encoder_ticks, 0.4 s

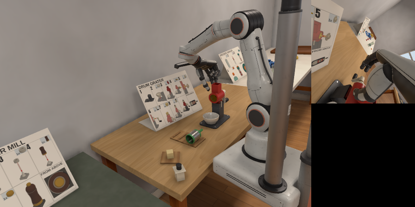R joints 7 12 103 -76 85 55, 543 -239 1033, -30 -22 -93, 32 -94 12, 74, tips 21 13 175, 33 108 178, 9 108 178, -14 58 93, -30 55 85. Torso joints 478. Base. Camera -344 794 1480, 77 -52 -37, -59 -80 -11
2129,2188,3218,1181,3010,2670,74,21,13,175,33,108,178,9,108,178,-14,58,93,-30,55,85,478,0,0,2048

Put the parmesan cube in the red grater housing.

2005,2097,3301,1210,3010,2710,63,21,24,176,33,108,178,9,108,178,-14,58,94,-30,56,84,478,0,0,2048
